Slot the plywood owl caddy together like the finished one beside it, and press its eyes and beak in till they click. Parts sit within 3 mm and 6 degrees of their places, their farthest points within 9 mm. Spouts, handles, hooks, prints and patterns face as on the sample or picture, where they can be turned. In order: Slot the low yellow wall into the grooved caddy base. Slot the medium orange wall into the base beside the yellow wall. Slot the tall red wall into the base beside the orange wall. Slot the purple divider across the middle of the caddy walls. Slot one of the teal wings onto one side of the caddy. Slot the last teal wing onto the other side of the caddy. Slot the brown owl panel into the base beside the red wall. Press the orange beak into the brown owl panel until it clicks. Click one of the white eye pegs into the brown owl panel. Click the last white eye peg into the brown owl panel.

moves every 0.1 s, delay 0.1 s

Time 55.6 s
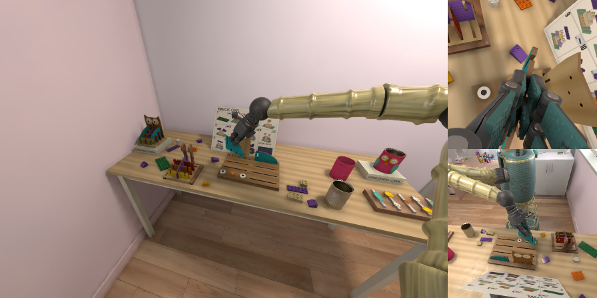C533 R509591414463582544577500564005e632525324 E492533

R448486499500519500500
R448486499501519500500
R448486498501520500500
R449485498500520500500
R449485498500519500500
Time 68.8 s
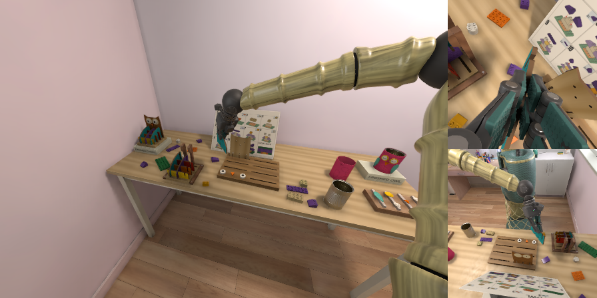C533 R493585415481582555595500533005e603501327 E492533

R454510490500519500500
R454511490500520500500
R455512490500519500500
R456515491501519500500
R459517492501518500500
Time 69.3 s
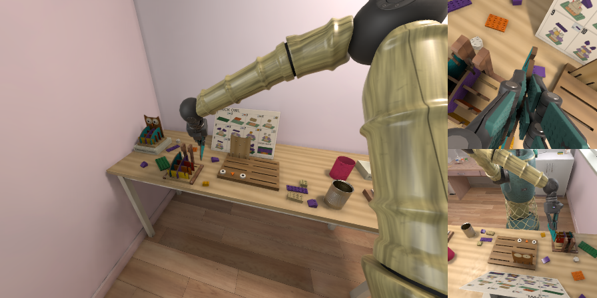C533 R468591410502582557600500497005e566492332 E492533

R466519493500514500500
R475519494500509500500
R486515496
R494510498500501501500
R498505499
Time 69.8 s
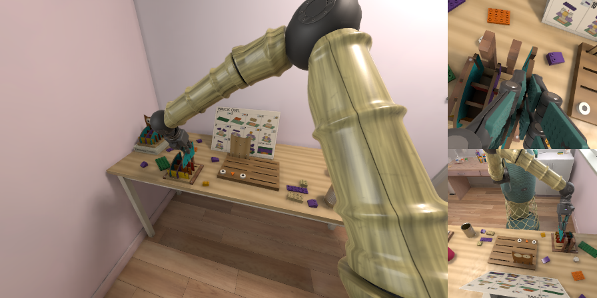C533 R452600407515582556597500475005e541495335 E492533

hold
hold
R501499500
hold
hold
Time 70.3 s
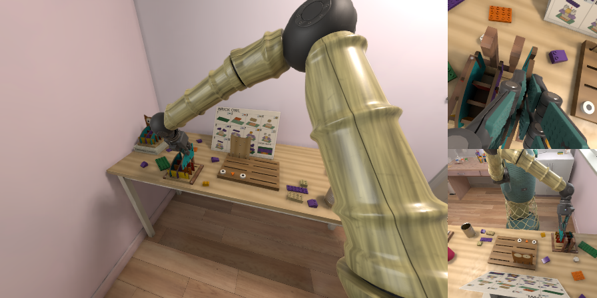C533 R452602407514582556597501475005e540495336 E492533

hold
R501499500
hold
hold
hold
R498505501
